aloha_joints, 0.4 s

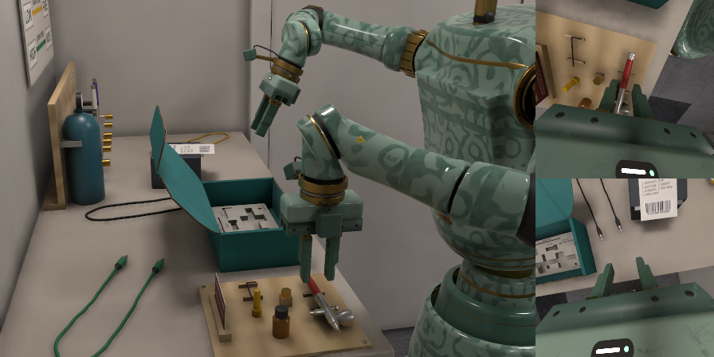R joints 120 54 -97 129 105 -98 106, 512 -207 145, 43 1 -91, 0 -100 -1, 40. L joints 84 52 -67 105 121 -123 2, 527 270 52, 1 0 -100, -100 1 -1, 27. Torso joints 192. Base. Camera 786 1007 483, -22 -91 -34, -97 23 2
[1.464, 0.900, -1.166, 1.834, 2.107, -2.139, 0.034, 0.24, 2.092, 0.945, -1.692, 2.249, 1.833, -1.706, 1.851, 0.36, 0.192, 0.000, 0.000, 0.000]

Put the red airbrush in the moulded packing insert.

[1.435, 0.896, -1.162, 1.833, 2.070, -2.115, 0.018, 0.24, 2.091, 0.944, -1.693, 2.248, 1.832, -1.706, 1.852, 0.36, 0.192, 0.000, 0.000, 0.000]
